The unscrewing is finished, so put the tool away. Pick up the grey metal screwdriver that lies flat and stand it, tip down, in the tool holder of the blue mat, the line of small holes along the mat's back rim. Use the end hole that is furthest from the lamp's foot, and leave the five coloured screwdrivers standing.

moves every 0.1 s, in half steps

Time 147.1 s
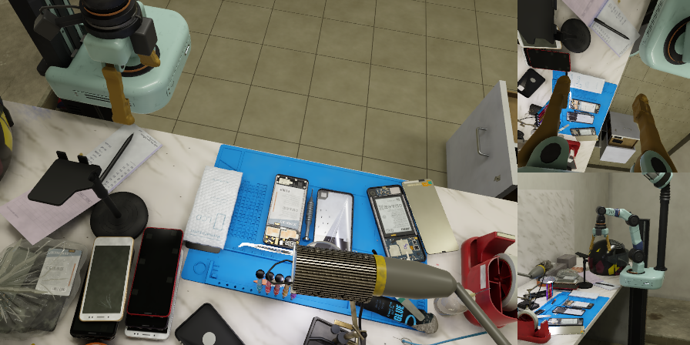C561 R457616348500600500520500598100e440571394

R500500500500500500460
R508504497498494501460
R520512493495486504460
R536524485493476508500
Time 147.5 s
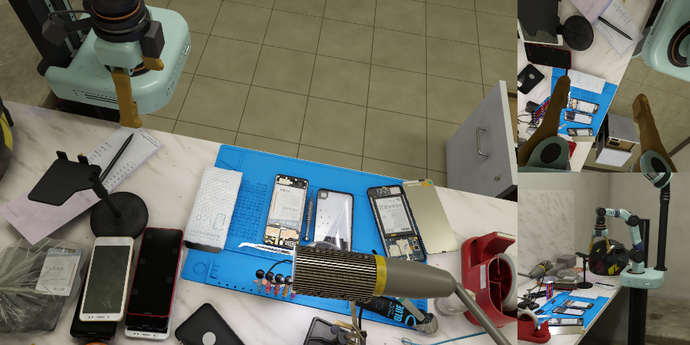C561 R460618347498600498513502599100e441571393

R551534478490464510500
R564544471487454513460
R574550468484448515460
R580554466483442518471
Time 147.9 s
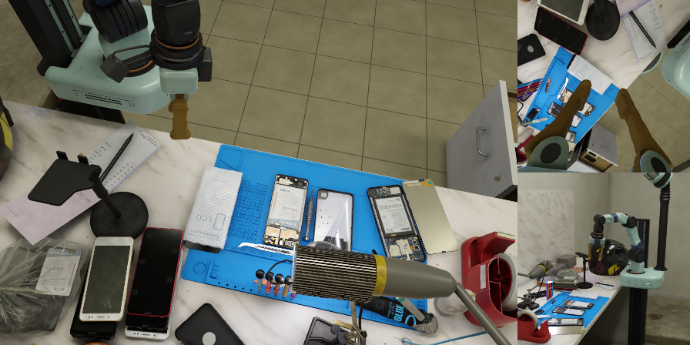C561 R474627341489598486477511597029e447573389

R583554464482440516500
R583554464482440516500
R583554464482442516500
R584554465482442516500
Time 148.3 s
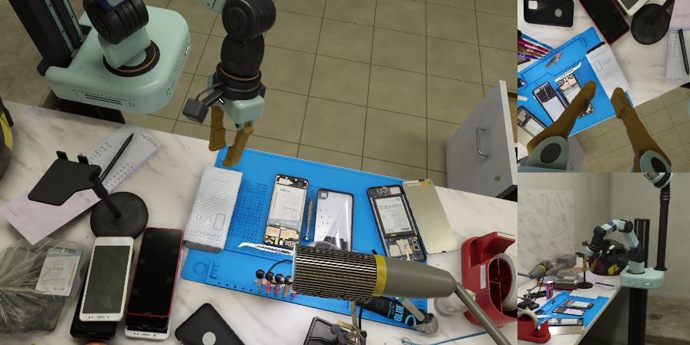C561 R491639333484594469437515576026e459578384

R586554464482440516500
R586554464484440515500
R586554464484440515500
R586552464481440515500
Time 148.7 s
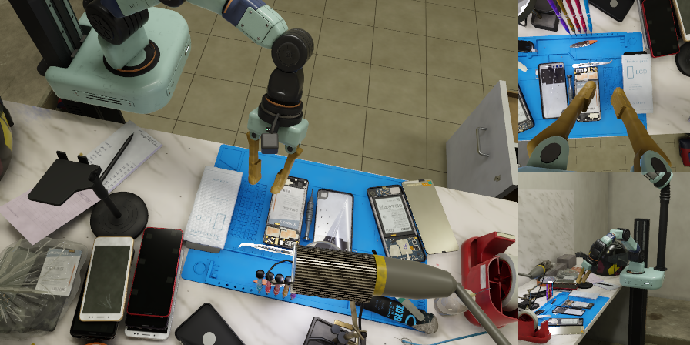C561 R510651326490587452409511541026e472588380

R586552464481440515500
R582550465484444515500
R572544470485450514500
R559534475487458510500
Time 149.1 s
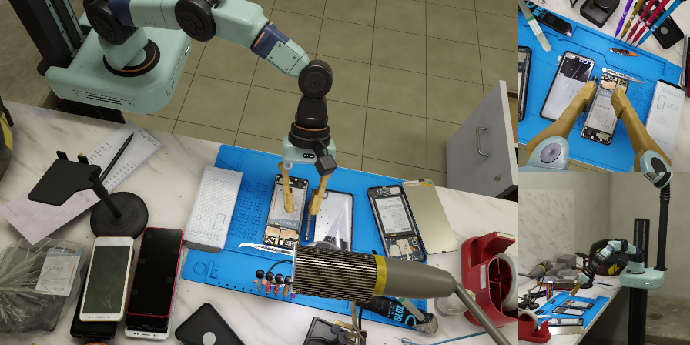C561 R526661320500581441400502503026e481602378

R544524481490468507500
R527514489495482504500
R511506494497492500500
hold
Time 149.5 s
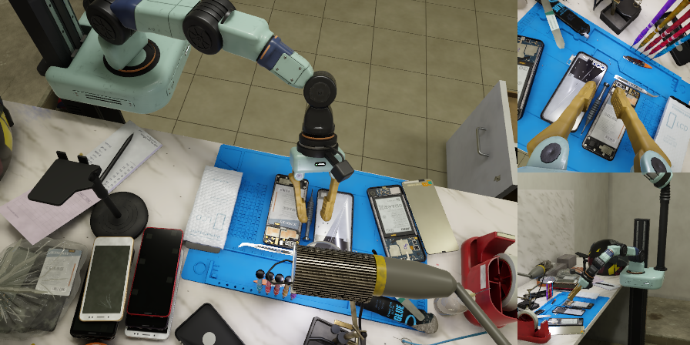C561 R530664318505579439400500491026e483608378

hold
R500502497500500500474
R500518493500502500500
R496536488
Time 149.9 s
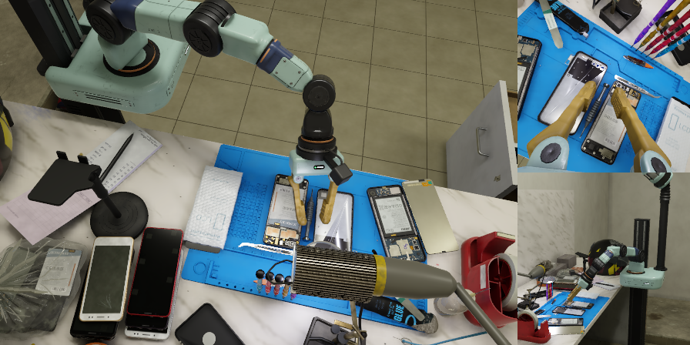C561 R530667317505579439400500492026e483609377

R495540486500502500500
R497536490
R499526496
R500520500
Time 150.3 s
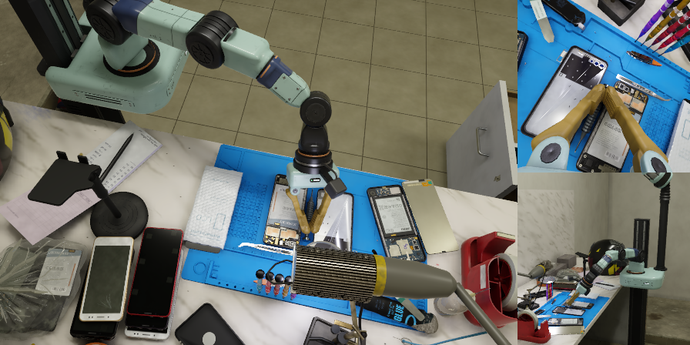C561 R529674315504579439400500492000e484614376

R500514503
R501508504
R504504502
R507504502502502499500
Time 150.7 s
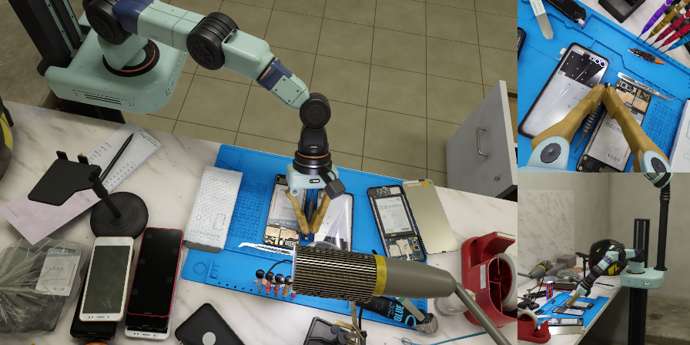C561 R530675315504579439400500492000e484615376

R506504505
R506504508
R505502514503502500500
R505502519503504500500
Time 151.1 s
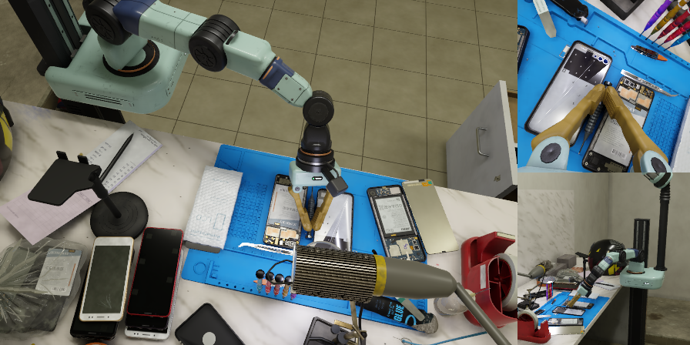C561 R531675317504579439400500494000e485617376

R504502525504504502500
R504502532506506501500
R503502540507508500500
R502502549508508501500
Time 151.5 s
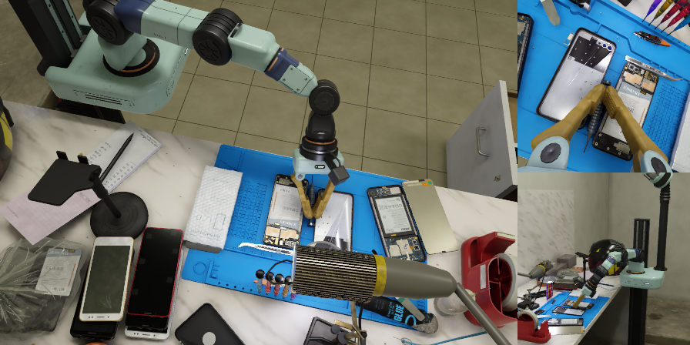C561 R532675325501582442400500499000e486616379

R503502553508510501500
R504502555510510500500
R506502554510510500500
R506502551510510500500
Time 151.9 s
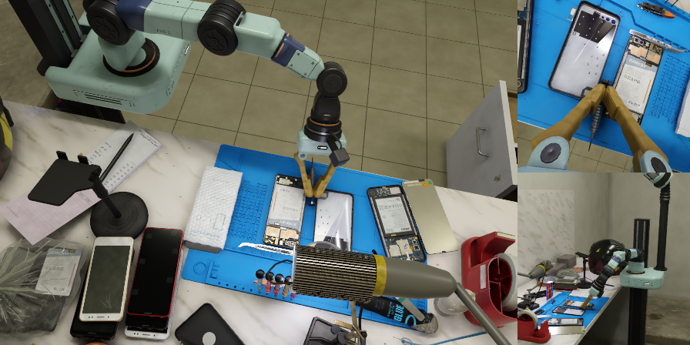C561 R533675336497585448400500506000e488614384

R506502541507508500500
R504502528504506499520
R501496514
R502490509
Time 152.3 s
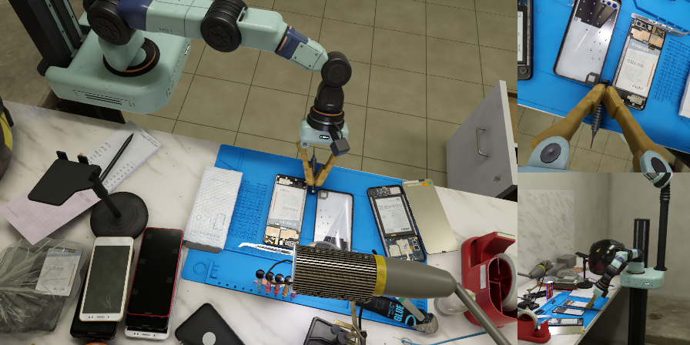C561 R534675342495587450400500510000e489615386

R503490523504500499500
R503494540507500500500
R503498530506500501500
R501500512
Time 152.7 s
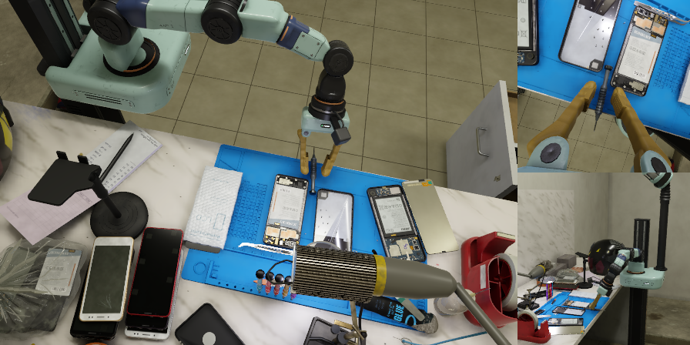C561 R534674348495588453400500510026e489612388

hold
hold
hold
hold
R498508501507498500500
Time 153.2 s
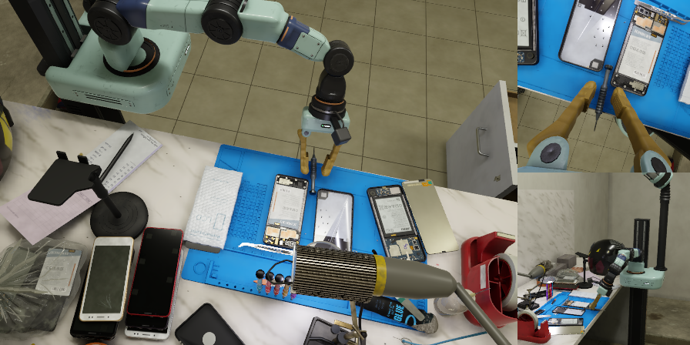C561 R534674348495589454400500510026e489613388

R498516501514498499500
R498518501512498499500
R500514500
R500508500
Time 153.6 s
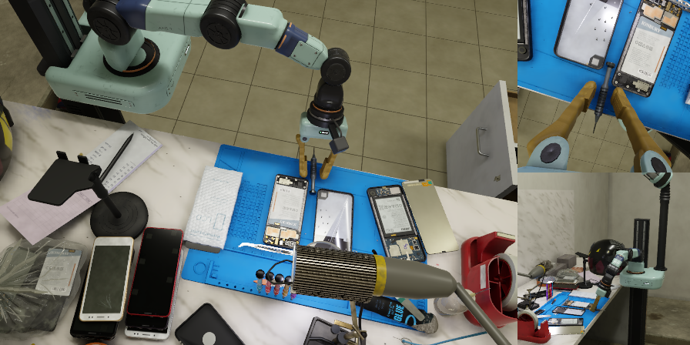C561 R534677348496591459400500508026e488613386

R500506500
hold
hold
R500506500500500500490
R500506500500500500490
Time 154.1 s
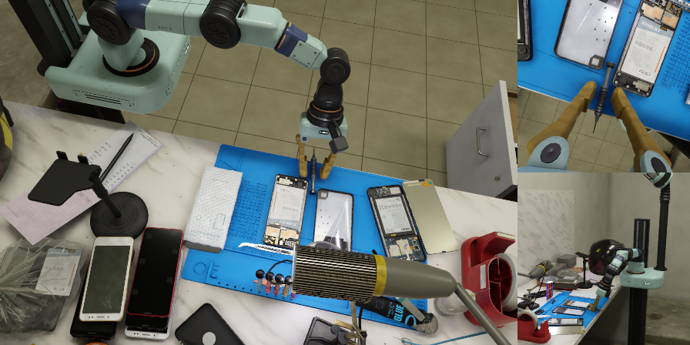C561 R534677348497591459400500508026e488613386

R500506500500500500490
hold
R502504499500500500484
hold
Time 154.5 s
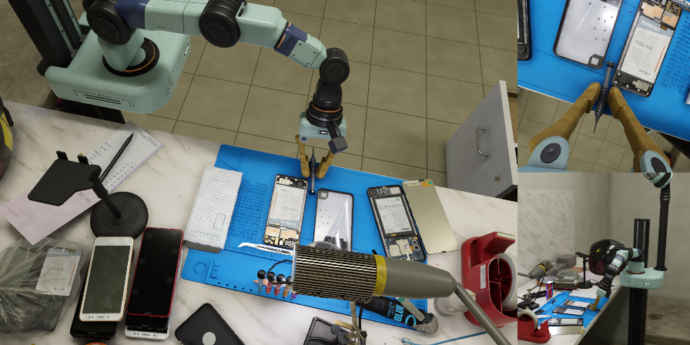C561 R534677348497591459400500508012e488613386

R502504499
hold
R502502499
R502496499
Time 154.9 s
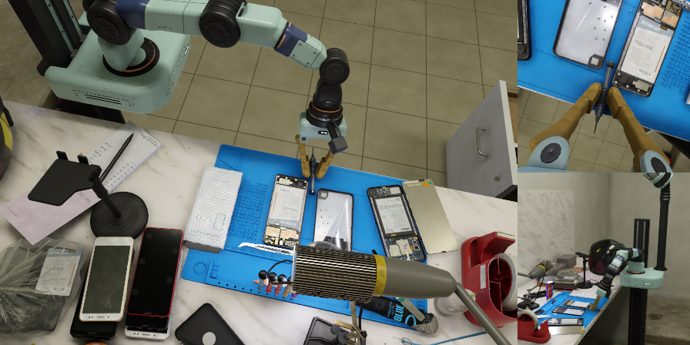C561 R534677348497591459400500508011e488613386

R502486499
R500474500
R498468501
R498478501
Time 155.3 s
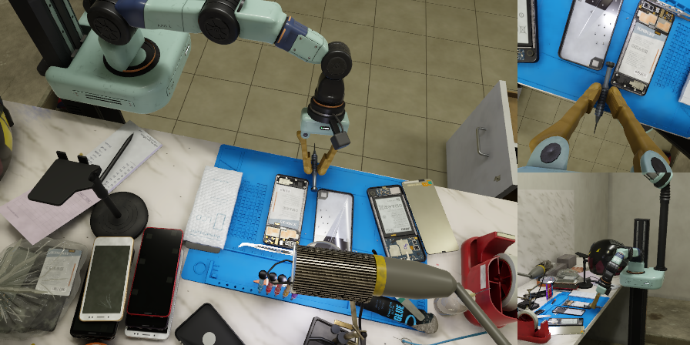C561 R534673348497591459400500508011e488611387

R500492500
hold
hold
hold
hold
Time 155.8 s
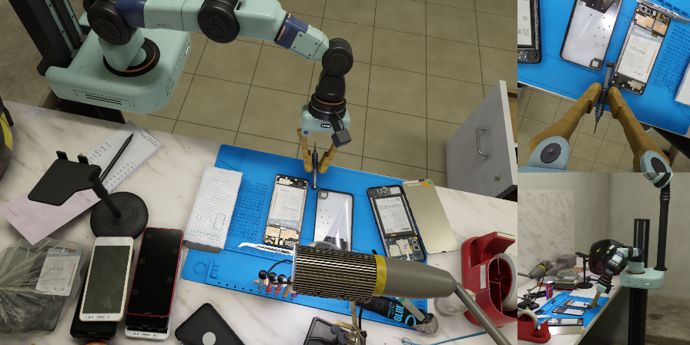C561 R534672348497591459400500508011e488610387

R487498503500508500500
R473498508500518500500
R457498510503526500500
R445498510501532502500
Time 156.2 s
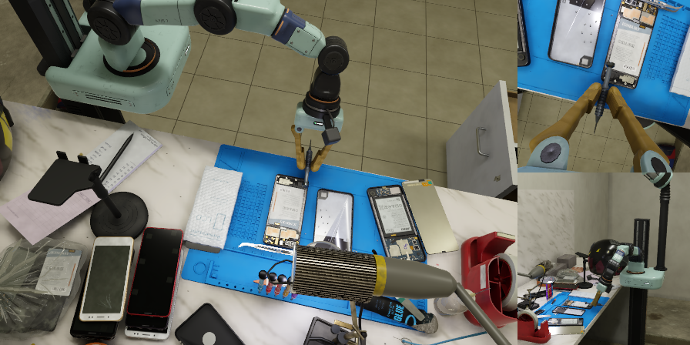C561 R529671349493591460402500519011e486605387

R436498509501534502500
R435500510501536502500
R436504509501538502500
R442508509501538502500
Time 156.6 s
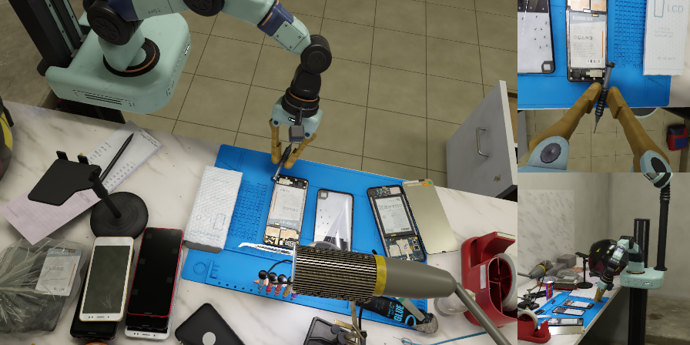C561 R516671351483592464410501544011e482597387

R453514508501534502500
R466520506501528502500
R480522503501520502500
R488520501500512500500
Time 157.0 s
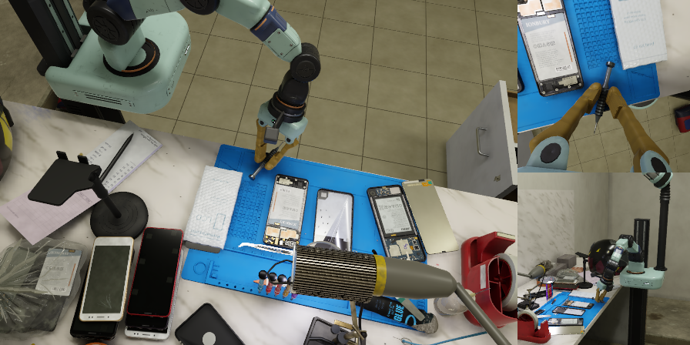C561 R508675352475592469421500562011e481596386

R496514501
R498508501
R500504500
hold
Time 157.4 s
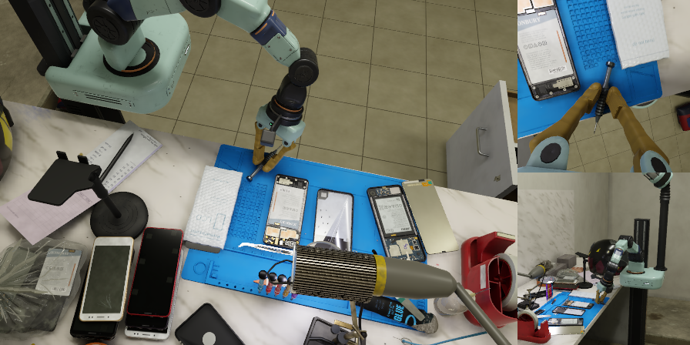C561 R507677353475592469423500563010e481597386

hold
R500502500500500500515
hold
hold
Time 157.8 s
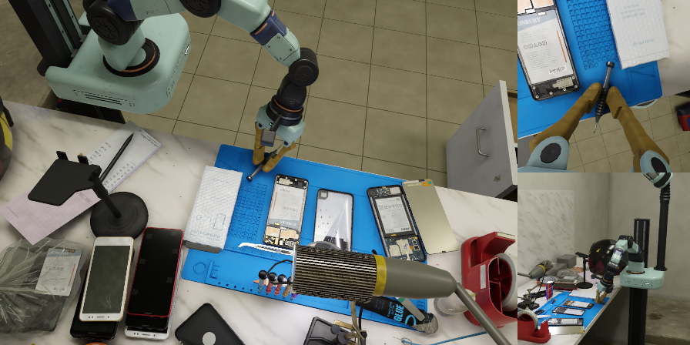C561 R507677353475592469423500563010e481597386

hold
hold
hold
R498504501505500496500
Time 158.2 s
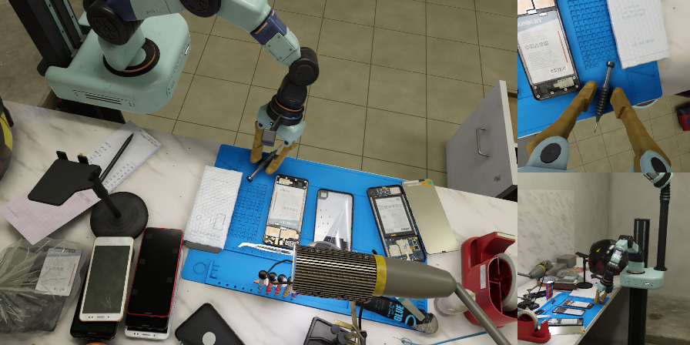C561 R508677353475592469423500563025e481597386

R500500503511500491500
R502498503519500485500
R504496505525500480500
R504494505529500475500
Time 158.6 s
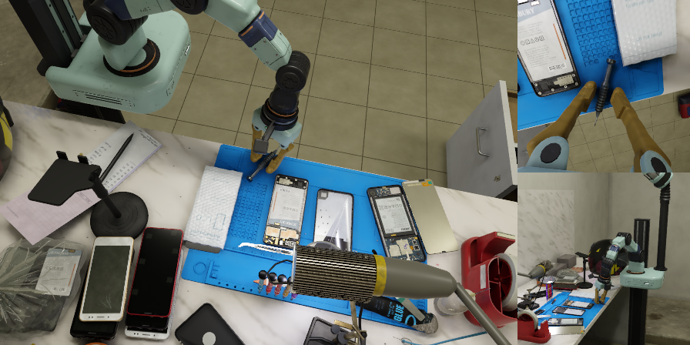C561 R508676354487598484423500563026e477593383

R505494504529500475500
R506494505529500475500
R505496506530500477500
R504496505529500478500
